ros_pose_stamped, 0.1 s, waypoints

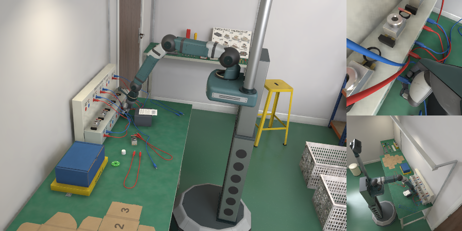R 678 -5 823, 29 58 -76, 6 -80 -59, 0, tips 14 42 105, 19 49 108, 6 45 62. Base. Camera 48 1718 1824, 15 -87 -47, -97 -21 8
pose: {position: {x: 0.6784, y: -0.0053, z: 0.8226}, orientation: {x: -0.938, y: 0.017, z: -0.150, w: 0.314}}
gripper: {position: 0.0000}
thumb: {thumb_x: 0.0138, thumb_y: 0.0422, thumb_z: 0.1052}
index: {index_x: 0.0194, index_y: 0.0493, index_z: 0.1077}
middle: {middle_x: 0.0065, middle_y: 0.0455, middle_z: 0.0619}
base: {forward: 0.0000, left: 0.0000, turn_left: 0.000}

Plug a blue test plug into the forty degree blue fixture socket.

pose: {position: {x: 0.6833, y: -0.0082, z: 0.8290}, orientation: {x: -0.938, y: 0.015, z: -0.152, w: 0.312}}
thumb: {thumb_x: 0.0204, thumb_y: 0.0576, thumb_z: 0.0949}
index: {index_x: 0.0236, index_y: 0.0338, index_z: 0.0948}
middle: {middle_x: 0.0065, middle_y: 0.0444, middle_z: 0.0632}
base: {forward: 0.0001, left: 0.0000, turn_left: 0.000}
